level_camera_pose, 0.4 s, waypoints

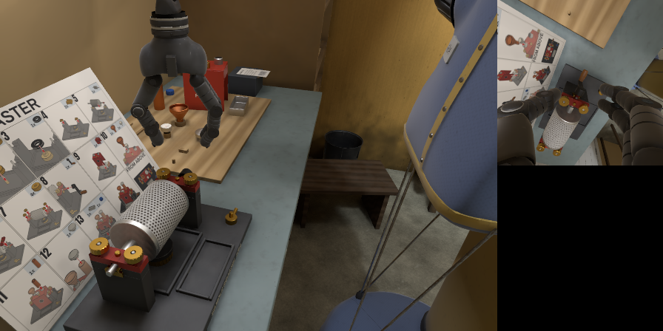R -118 307 574, 3 100 -6, 99 -2 12, 67, tips 0 -45 177, 15 44 178, -15 44 179. Camera 1293, 1 55 84, 100 -3 0
R470577394503600494599498512067t500500500i500500500m500500500

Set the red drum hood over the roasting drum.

R470574415503600495600498510140t500464500i500539499m500540499
